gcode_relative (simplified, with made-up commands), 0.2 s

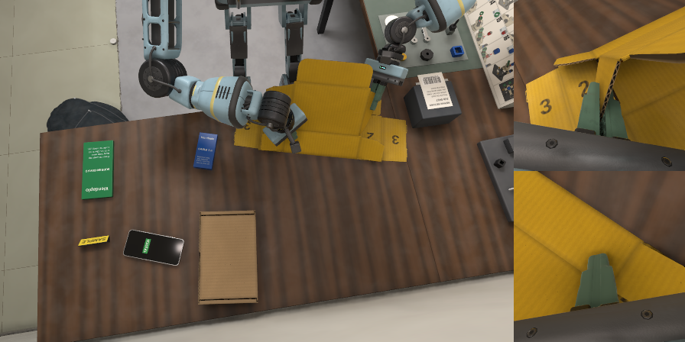R 449 32 48, -2 32 -95, 53 -80 -28, 0. L 385 265 84, 76 -31 -57, -59 -70 -40, 3. Base. Camera 810 -111 1008, -26 3 -96, 8 100 1

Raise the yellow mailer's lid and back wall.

T1 G91 G1 X-0.6 Y0.1 Z-5.9
T2 G91 G1 X0.0 Y0.0 Z0.0 A0.0 B0.0 C0.0 S0.0
